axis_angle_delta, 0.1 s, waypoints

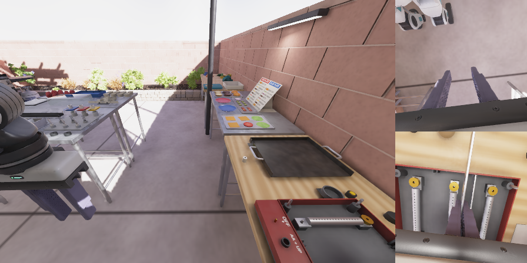R 221 -535 988, 0 0 -100, -100 6 0, 3. L 330 271 1064, 0 0 -100, 0 100 0, 47. Base. Camera 161 -3 1383, 85 -3 -53, -3 -100 0

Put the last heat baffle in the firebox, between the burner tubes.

right position: -0.1 0.0 0.1; rotation: 0.00 -1.00 -0.03 0.2; gripper: 0.0
left position: 0.0 -0.1 0.1; rotation: 0.88 -0.35 -0.32 0.2
base: 1.1 0.0 2.6
